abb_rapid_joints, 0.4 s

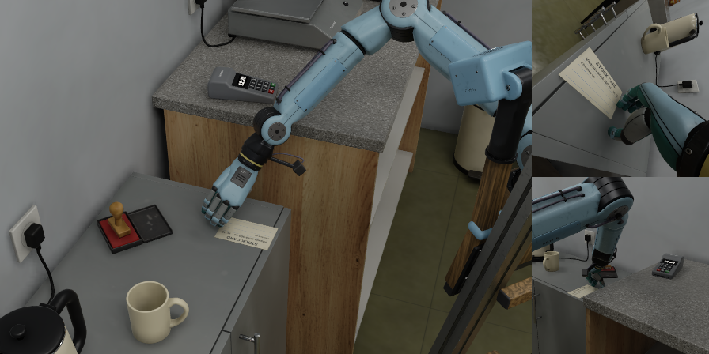R joints -14 65 52 97 -43 13 -68, 608 498 18, 36 24 -90, -67 74 -7, 43, tips 15 17 124, 19 74 125, 5 76 125, -12 77 122, -27 79 110. Torso joints 620. Camera -557 971 1103, 71 -35 -61, -44 -90 1
MoveAbsJ [-13.6,65.1,51.6,97.4,-42.8,12.7,-67.8], vmax, fine, tool0;
g_MoveTo 43.2;
Set_thumb [15.0,16.9,124.3];
Set_index [19.0,73.9,125.1];
Set_middle [4.5,76.4,125.3];
Set_ring [-12.4,77.0,121.8];
Set_little [-27.2,79.0,109.6];
Set_torso [620.0];

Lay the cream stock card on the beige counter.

MoveAbsJ [-13.8,60.6,47.7,105.4,-42.9,6.7,-65.0], vmax, fine, tool0;
g_MoveTo 45.4;
Set_thumb [15.0,17.0,124.3];
Set_index [22.0,78.0,125.8];
Set_middle [4.5,76.4,125.2];
Set_ring [-12.3,77.1,121.8];
Set_little [-27.2,79.2,109.5];
